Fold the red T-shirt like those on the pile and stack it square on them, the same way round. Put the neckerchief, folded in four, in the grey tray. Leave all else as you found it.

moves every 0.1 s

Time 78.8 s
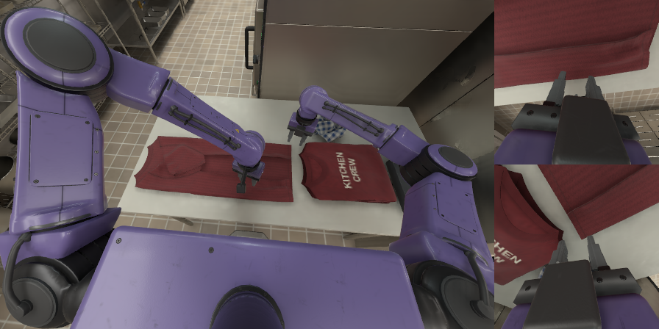C562 R554644354500600499409501541041e607582290 L503644309500600500591500458041e441532306 E505562

R491507502501483500500 L557506496500483500500e553509500
R490508501500484500500 L560508496501484500500e554515498
R489510501500485500500 L561511495501485499500e551522498
R489513501500486500500 L560514495501486499500e549525496
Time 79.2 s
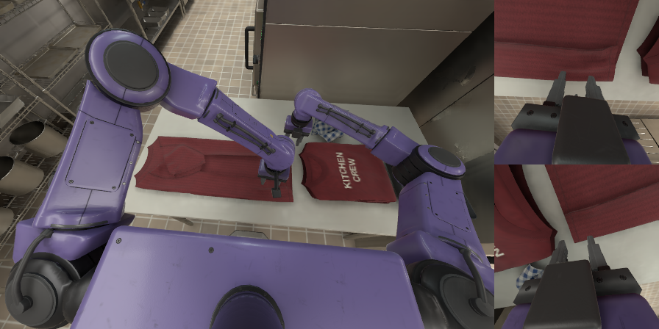C562 R550647354500600500402500520041e604584291 L526647307500600500598500480041e459537306 E505562

R490518501500488500500 L552518496500488499500e543526495
R491521500500490500500 L542520497500490499500e533530498
R493523500500493500500 L529523498500493499500e520533503
R495524500 L518524500e508534507
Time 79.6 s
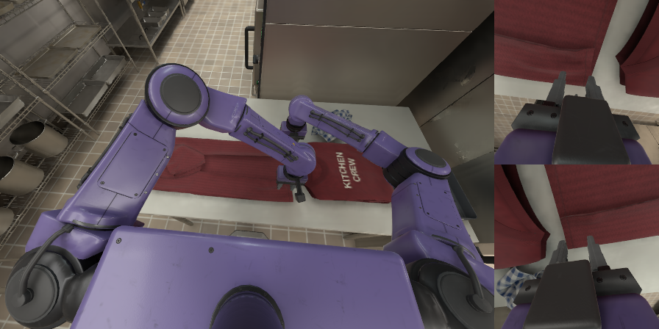C562 R547654355501600500400501510041e601588292 L539653306500600499600500490041e472548306 E505562

R496518500 L508519501e504526506
R498511500 L503511501e501514503
L501504500501500500500e499504501
L500501500
